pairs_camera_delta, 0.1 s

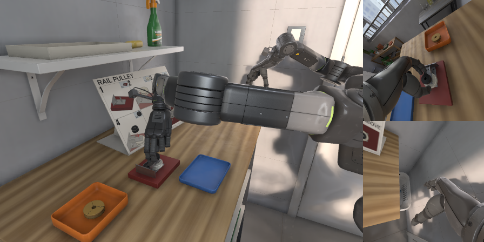R 364 -168 1006, 0 92 39, -52 -33 79, 96, tips 15 -12 123, 21 106 124, 4 106 125, -13 107 122, -28 104 102. L -85 103 659, 0 92 39, 12 -38 92, 42, tips 15 -18 124, 23 -75 125, 6 -75 125, -10 -41 66, -21 -39 59. Base. Camera 419, 0 -92 -39

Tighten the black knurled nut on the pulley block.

R: position x=+0 y=+0 z=+0 | L: position x=+0 y=+0 z=-1 rotation rx=+0.0 ry=+1.0 rz=+0.3 grip=-18 thumb thumb_x=+0 thumb_y=-11 thumb_z=+0 index index_x=+0 index_y=+11 index_z=+0 middle middle_x=+0 middle_y=+11 middle_z=+0 ring ring_x=+0 ring_y=+0 ring_z=+0 little little_x=+0 little_y=+0 little_z=+0 | base forward=+0 left=+0 turn_left=+0.0
